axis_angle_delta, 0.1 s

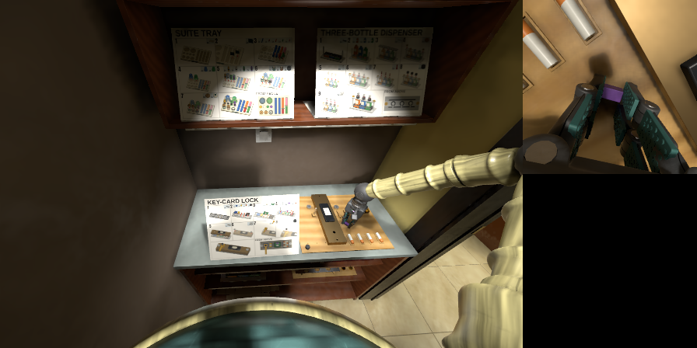R 661 -502 31, 0 0 -100, 78 63 0, 23. Base. Camera 135 -5 844, 76 -3 -65, -5 -100 0

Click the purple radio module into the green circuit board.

position: 0.0 0.0 2.2; gripper: 1.4
base: 0.0 0.0 0.0
